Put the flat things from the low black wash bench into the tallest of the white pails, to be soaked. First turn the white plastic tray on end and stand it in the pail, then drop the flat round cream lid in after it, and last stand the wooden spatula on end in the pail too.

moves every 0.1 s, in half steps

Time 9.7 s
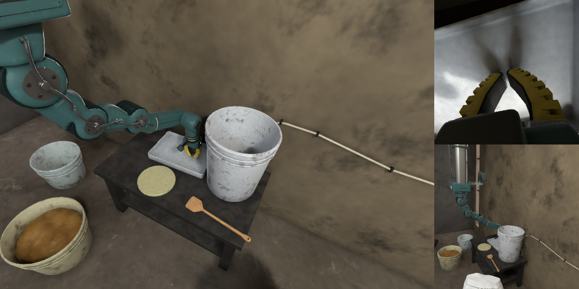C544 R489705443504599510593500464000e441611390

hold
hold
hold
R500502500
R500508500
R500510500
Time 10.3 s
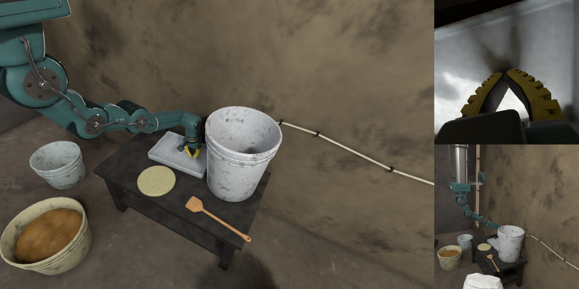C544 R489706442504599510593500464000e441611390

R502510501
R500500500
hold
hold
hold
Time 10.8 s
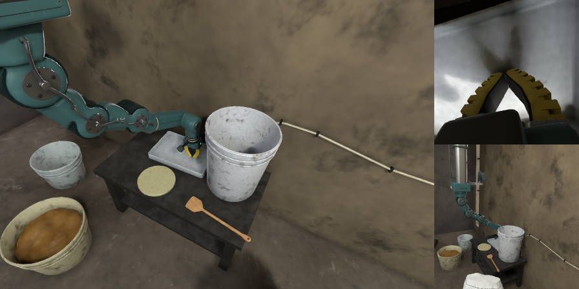C544 R489706443504599510593500464000e441611391

hold
hold
R493502505
R483502509
R470502512
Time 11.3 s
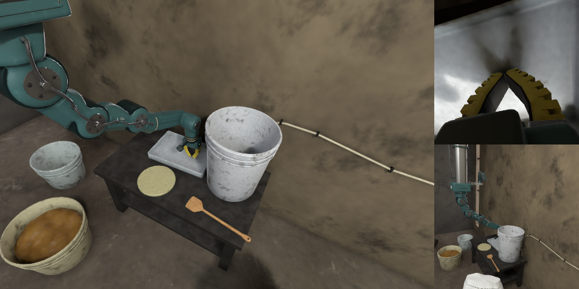C544 R488706444504599510594499465000e440611391

R460502516
R458502517
R459502518
R459502518
R458502520
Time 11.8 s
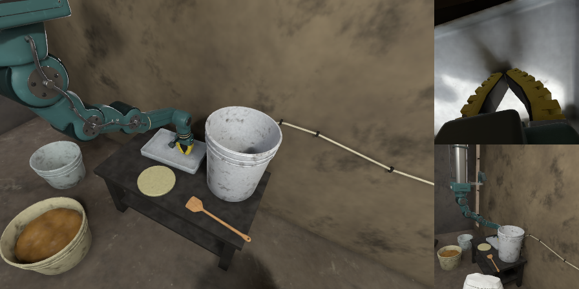C544 R477706448505599510593499465000e435613390

R458502520
R459502518
R467502513
R476502509
R487502506
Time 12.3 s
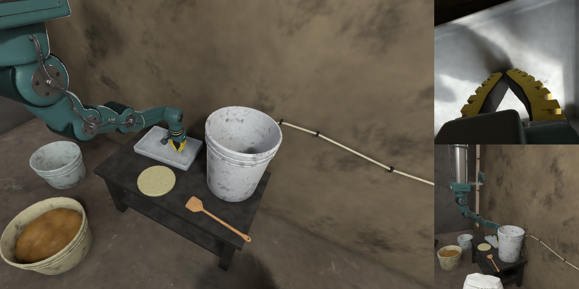C544 R468706452505599510593499464000e430614391

hold
hold
hold
R500488500502500501497
R498474499
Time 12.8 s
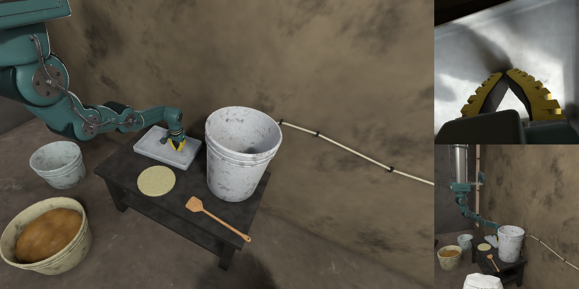C544 R468706453504599510593500465000e430614390

R501458498500500500508
R502448497497500501512
R512444495500500500500
R525452489500500500508
R544466479500500500500
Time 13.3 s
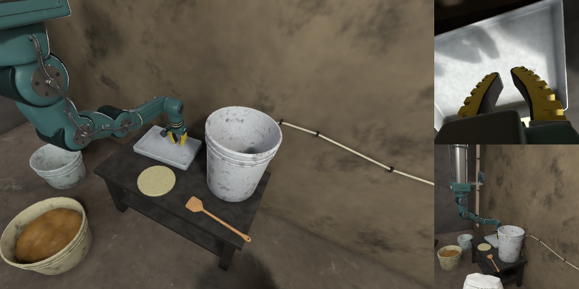C544 R470693451504599510593500465022e429613385

R562476473502500501510
R574482469503502499500
R574484469503502499505
R559486474503500499500
R543490481
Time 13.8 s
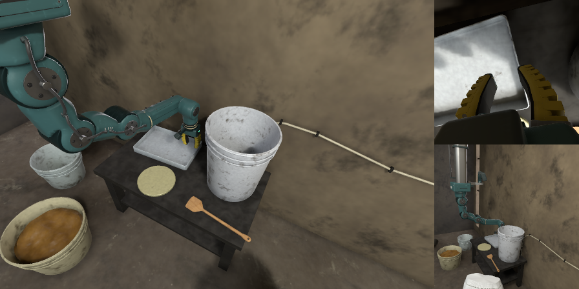C544 R487688444504599513593501464038e436612382

R522496490
hold
R499500502
hold
hold
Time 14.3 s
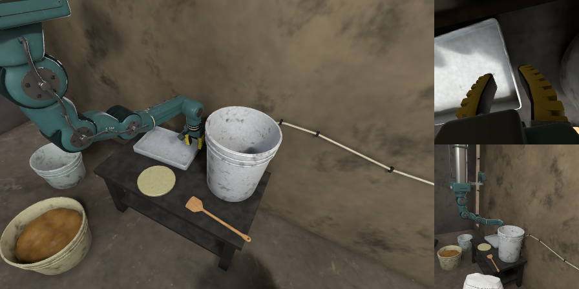C544 R490687443504599513593501464038e437612383

hold
R502514501
R502532504503500499500
R504548505504498498500
R504556505505498496500
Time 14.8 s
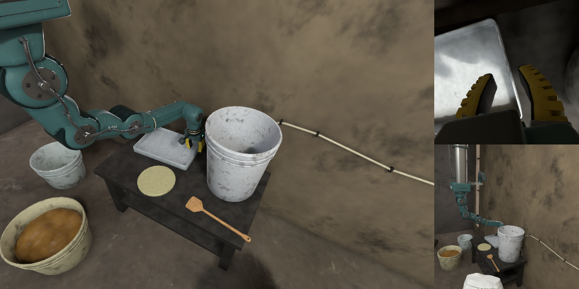C544 R491695443505599515594500465038e438612384

R503556506504498498500
R505548507
R505536507
R502524504
R499512502
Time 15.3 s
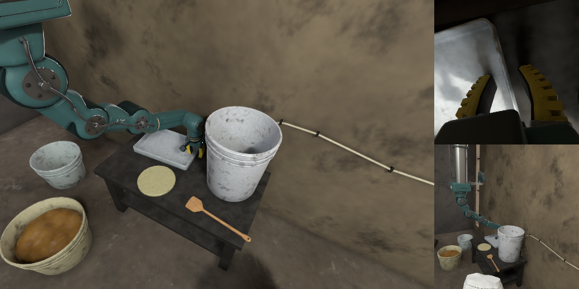C544 R492705445506599516594500465038e442611389

hold
hold
R500500500501500498462
hold
hold
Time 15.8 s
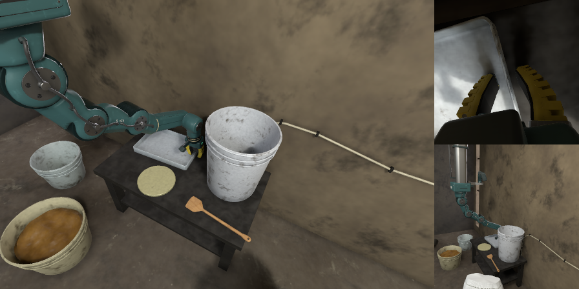C544 R491705445506598516594500465024e441612389

hold
hold
hold
hold
hold
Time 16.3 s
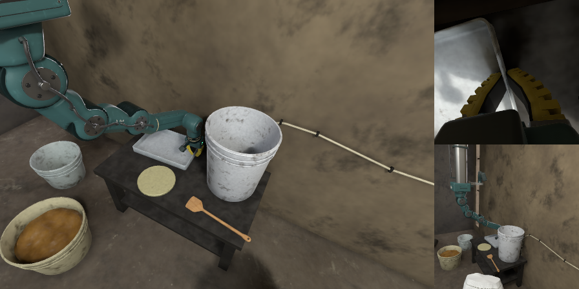C544 R492705445506598516594500466001e441612389

R500488500
R500470500
R500450500
R502432501498500499500
R500414504497498494500
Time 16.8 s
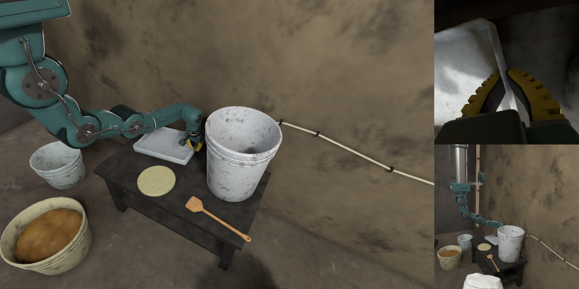C544 R492693445508598516594498466000e439612385

R496400507494496490500
R493388508492496486500
R495378509492496482500
R498376508491494479500
R497376505492492477500
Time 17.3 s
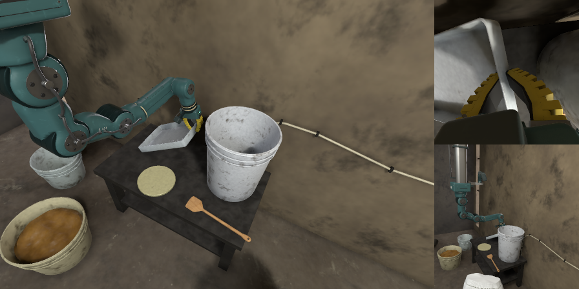C544 R490662446524597510594480471002e432610381

R500378504493492475500
R501378503495492472500
R504380500495490469500
R505380499496490467500
R507380500497490466500
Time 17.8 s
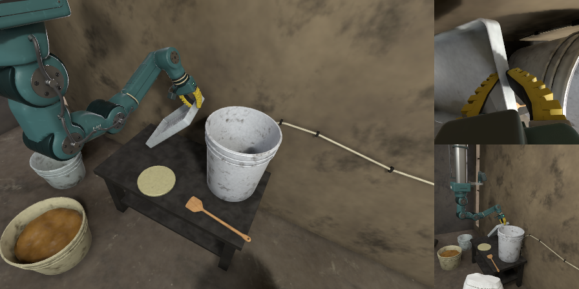C544 R491630446550586510586453481002e427606381

R507382500498488464500
R507382500498488464500
R505382499498488467500
R507382500498488467500
R508384498498490464500
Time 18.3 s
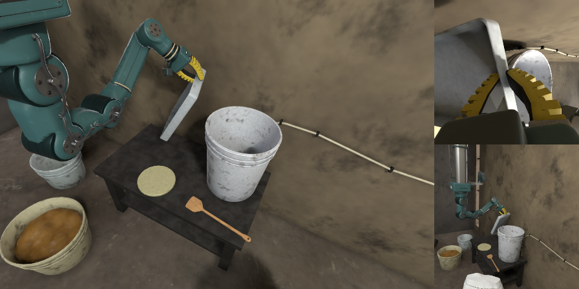C544 R493598446573566515568427492001e424602382

R506382497498490464500
R505382499498488464500
R505382499499488465500
R506384497499488465500
R507386495499488465500
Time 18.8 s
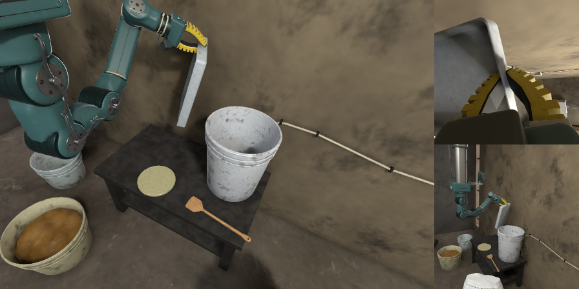C544 R494566445589539523541409499001e423597384

R510390494498488467500
R521406487499488469500
R535424476500488472500
R547448463500488479500
R558466455500488484500
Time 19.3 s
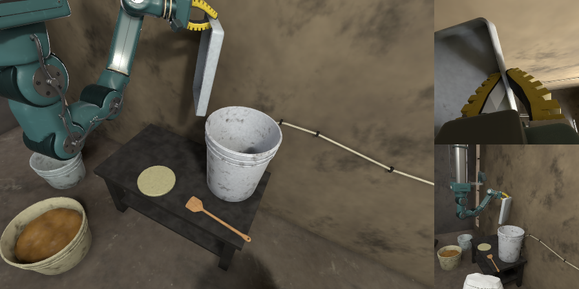C544 R503545438592518534518402503000e426594382

R569482448503488488500
R578494441503490490500
R583502437502490492500
R584504435501490494500
R584502435501490494500
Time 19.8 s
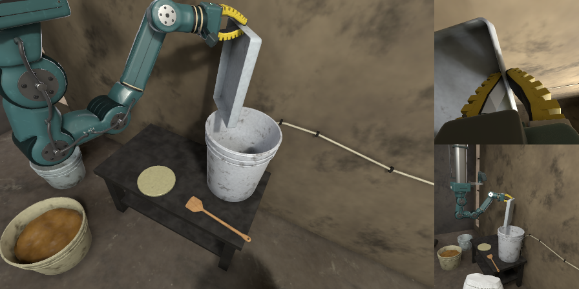C544 R525544422589509544509400502000e434597372

R580504438501490494500
R565504448503490495500
R547502463502494497500
R524502482501498498500
hold
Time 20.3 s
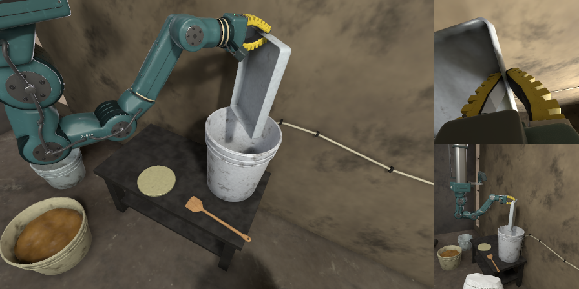C544 R538545412587505549505400501000e441597366

hold
R500500500
R500504500
R502518501497498501500
R502540504495498501500
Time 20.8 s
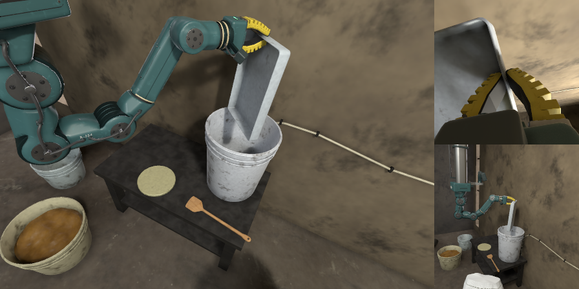C544 R538548413587506550506400503000e440598366

R504568505494498503500
R506588506494498506500
R510602503495498509500
R510608503496500507500
R511612504496500507500
